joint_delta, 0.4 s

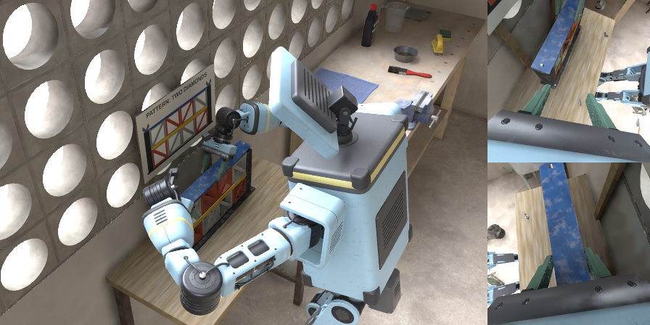R joints 82 23 -65 90 -95 77 -29, 499 0 226, 0 53 -85, 100 0 0, 58. L joints 103 77 -81 116 -63 72 -44, 403 283 313, 10 -56 -82, -99 -16 0, 68. Torso joints 493. Base. Camera -373 1205 1453, 41 -67 -62, -85 -53 1

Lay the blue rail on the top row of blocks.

R491502497500495492495490 L499501500501500499500500 B500500500
